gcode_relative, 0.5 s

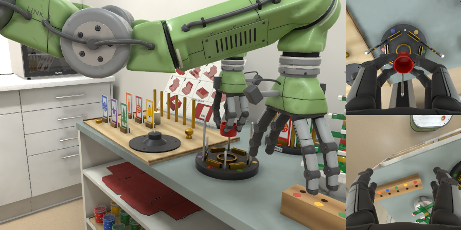R 484 -332 147, 0 0 -100, 0 100 0, 126, tips 18 -74 147, 18 74 147, -18 74 147, -18 -74 147. L 551 -16 119, -1 0 -100, -4 -100 0, 25, tips 19 21 146, 18 -21 146, -18 -20 146, -18 20 146. Base. Camera 145 -712 353, 32 91 -25, 94 -33 1

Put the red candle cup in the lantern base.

T2 G91 G1 X0.1 Y-0.1 Z-50.7 A0.0 B0.0 C0.0 S10.5
